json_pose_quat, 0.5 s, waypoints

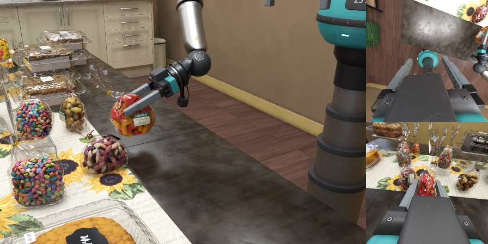R 427 -414 110, 87 -34 -37, -36 -93 2, 44. L 400 -21 377, 0 0 -100, 0 -100 0, 80. Camera 986 216 422, -72 -58 -39, -62 78 0
{"right": {"position": [0.427, -0.414, 0.110], "rotation": [0.108, 0.814, -0.146, 0.552], "gripper": 0.044}, "left": {"position": [0.400, -0.021, 0.377], "rotation": [0.000, -1.000, 0.000, 0.000], "gripper": 0.080}}

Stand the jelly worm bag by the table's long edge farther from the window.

{"right": {"position": [0.383, -0.301, 0.107], "rotation": [0.011, 0.826, 0.004, 0.563], "gripper": 0.042}}
